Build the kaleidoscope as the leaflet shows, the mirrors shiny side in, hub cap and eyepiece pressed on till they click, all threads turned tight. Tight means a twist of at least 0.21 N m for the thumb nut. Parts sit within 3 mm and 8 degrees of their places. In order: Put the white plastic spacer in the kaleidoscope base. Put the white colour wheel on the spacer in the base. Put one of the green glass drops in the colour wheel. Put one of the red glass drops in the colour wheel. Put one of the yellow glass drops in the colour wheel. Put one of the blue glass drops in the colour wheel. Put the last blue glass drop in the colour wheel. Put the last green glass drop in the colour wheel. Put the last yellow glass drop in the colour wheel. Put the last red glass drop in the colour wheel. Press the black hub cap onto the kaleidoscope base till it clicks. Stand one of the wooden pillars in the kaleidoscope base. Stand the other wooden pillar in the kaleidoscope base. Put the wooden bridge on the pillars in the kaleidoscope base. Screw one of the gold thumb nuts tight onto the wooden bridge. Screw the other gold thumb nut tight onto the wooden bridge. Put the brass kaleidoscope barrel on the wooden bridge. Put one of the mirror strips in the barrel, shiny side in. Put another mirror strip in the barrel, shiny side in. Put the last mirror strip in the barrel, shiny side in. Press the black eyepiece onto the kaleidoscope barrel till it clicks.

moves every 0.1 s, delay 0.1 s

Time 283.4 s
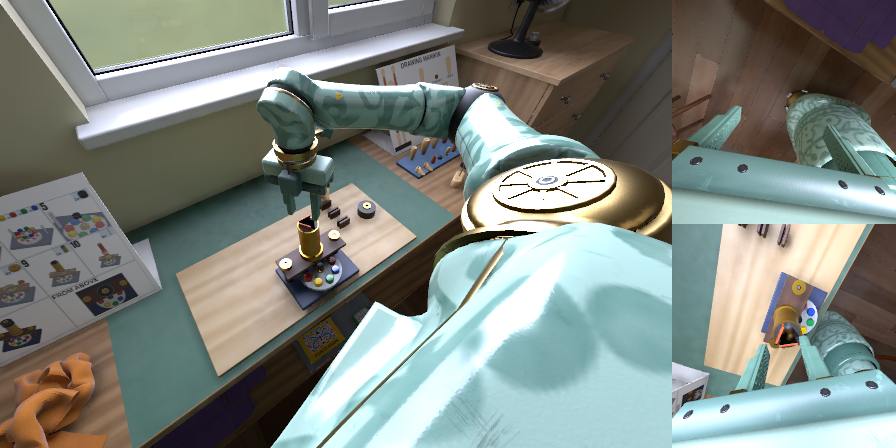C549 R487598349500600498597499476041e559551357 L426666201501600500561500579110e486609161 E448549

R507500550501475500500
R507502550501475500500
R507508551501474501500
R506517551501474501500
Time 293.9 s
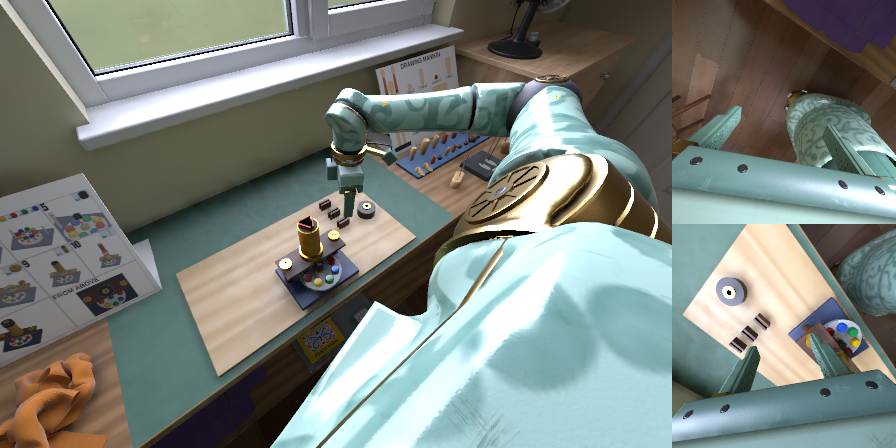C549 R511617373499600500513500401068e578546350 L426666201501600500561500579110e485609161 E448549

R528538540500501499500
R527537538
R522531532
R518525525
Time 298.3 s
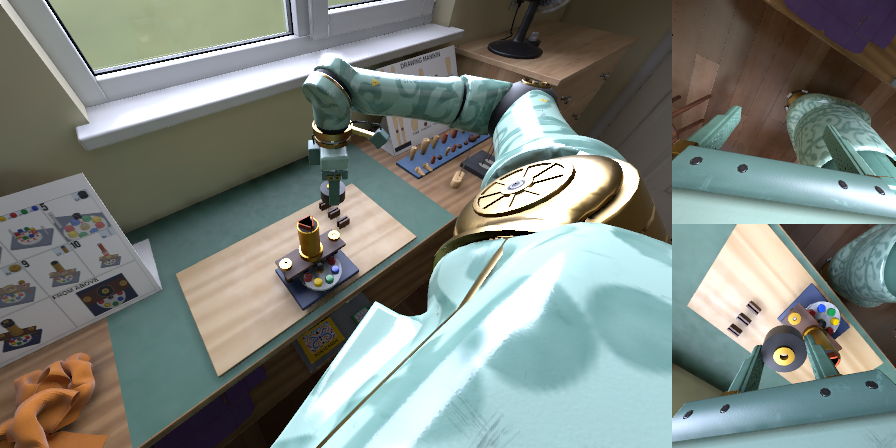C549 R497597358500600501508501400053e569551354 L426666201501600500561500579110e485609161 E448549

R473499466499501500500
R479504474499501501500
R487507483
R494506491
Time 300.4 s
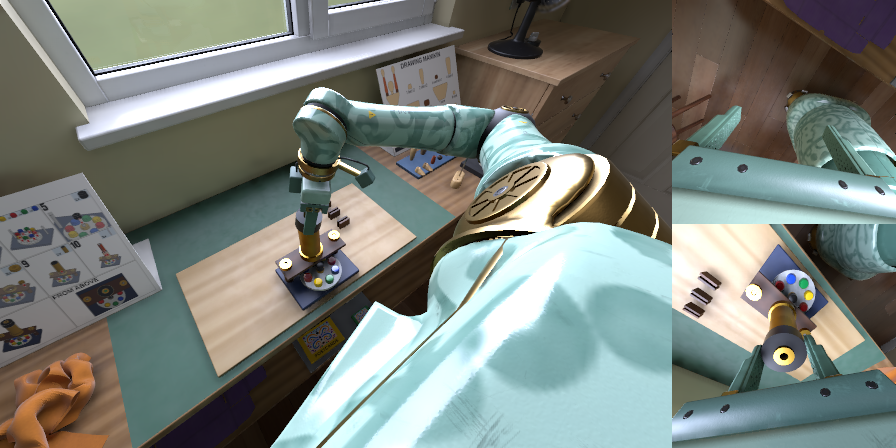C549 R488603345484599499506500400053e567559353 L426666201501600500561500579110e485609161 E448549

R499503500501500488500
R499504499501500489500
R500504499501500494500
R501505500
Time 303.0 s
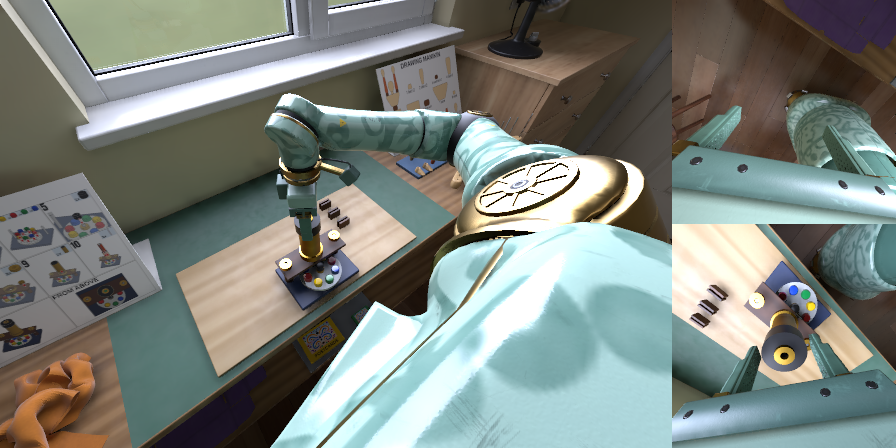C549 R487605345500600500506500400066e558561355 L426666201501600500561500579110e486609161 E448549

R501485501500500500506
R506474505
R513467511500500500520
R524471522
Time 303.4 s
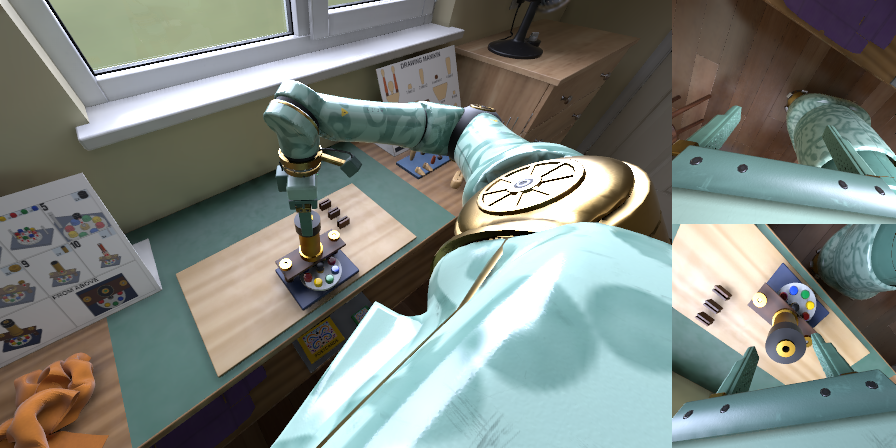C549 R489599346500600500506500400072e559558356 L426666201501600500561500579110e486609161 E448549

R533479530500500500515
R536485532
R533487530500500500505
R524491522
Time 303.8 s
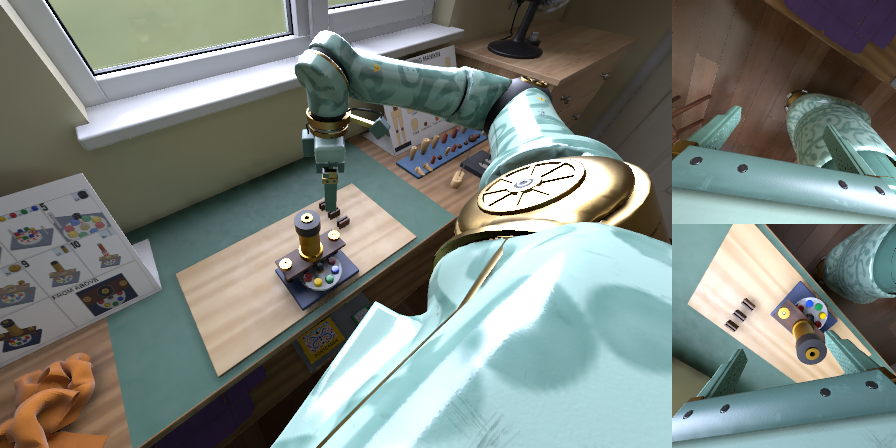C549 R501589358499600500506500400105e572547353 L426666201501600500561500579110e485609161 E448549

R515494513
R507497506
R503499502
hold
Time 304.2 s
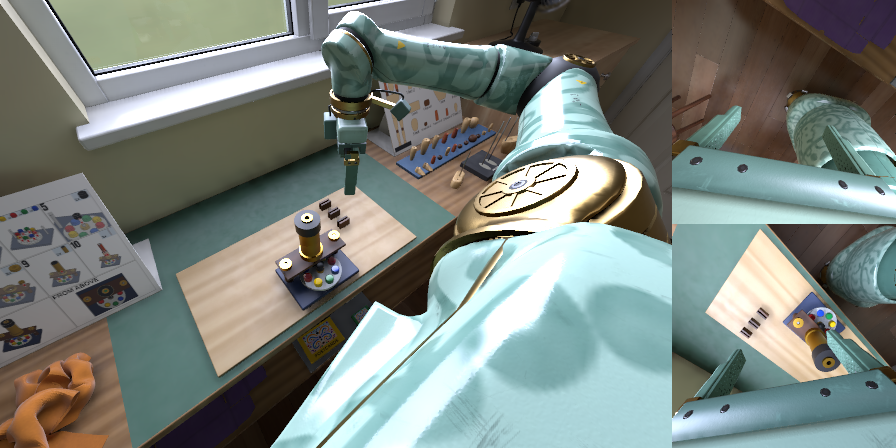C549 R508587364499600500506500400110e579540350 L426666201501600500561500579110e485609161 E448549

hold
hold
hold
hold
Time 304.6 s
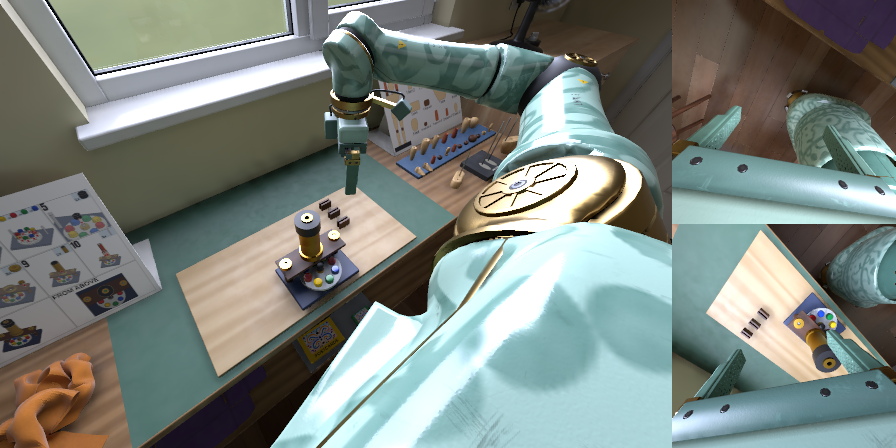C549 R508587364499600500506500400110e579540350 L426666201501600500561500579110e485609161 E448549

hold
hold
hold
hold
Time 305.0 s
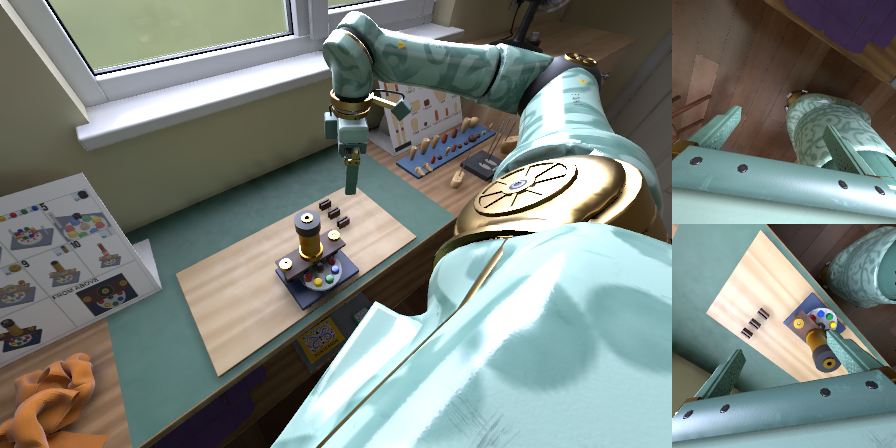C549 R508587364499600500506500400110e579540350 L426666201501600500561500579110e485609161 E448549

done
